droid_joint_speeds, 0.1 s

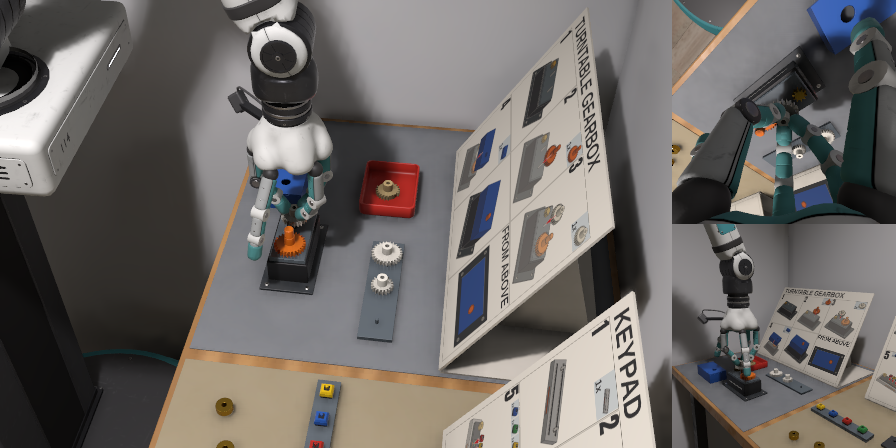R joints -3 20 136 0 24 7, 420 20 85, 0 0 -100, 100 -6 0, 9, tips 0 -11 146, 92 -30 144, 7 10 146, -8 11 147, -90 -30 145. Torso joints 755. Camera 589 -782 835, -10 71 -69, 99 12 -2

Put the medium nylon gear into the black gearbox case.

[0.00, 0.07, -0.01, 0.00, -0.06, 0.00, 1.00, 0.000, 0.000, 0.000, 0.000, 0.000, 0.000, 0.000, 0.000, 0.000, 0.000, 0.000, 0.000, 0.000, 0.000, 0.000, 0.000]
